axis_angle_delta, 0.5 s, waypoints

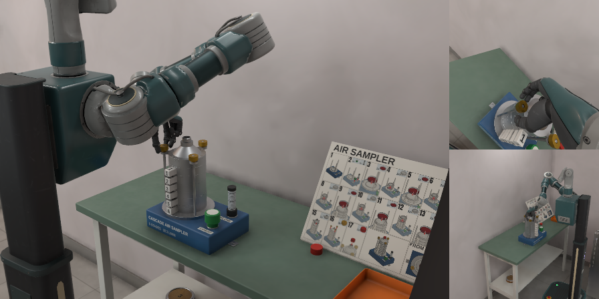R 387 26 259, 0 0 -100, 99 12 0, 38, tips 15 20 125, 23 73 126, 7 73 125, -10 40 66, -21 39 60. Base. Camera -692 -896 772, 78 51 -35, 55 -84 -1

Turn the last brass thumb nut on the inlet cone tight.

position: 0.1 -0.2 0.0; rotation: 0.00 -0.01 1.00 37.7; gripper: 2.3; thumb: 0.0 0.5 0.0; index: 0.0 -0.6 0.0; middle: 0.0 -1.0 0.0; ring: 0.0 0.0 0.0; little: 0.0 0.0 0.0
base: 0.0 0.0 0.0
